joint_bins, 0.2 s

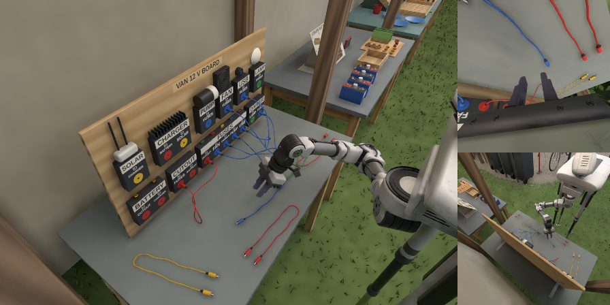R joints 70 69 -76 133 79 -85 6, 656 45 118, 30 38 -88, -79 61 -1, 29. Torso joints 661. Base. Camera 328 646 946, 45 -58 -68, -80 -60 -1

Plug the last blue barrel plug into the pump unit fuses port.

108 124 118 117 125 137 110 66 128 128 128 128
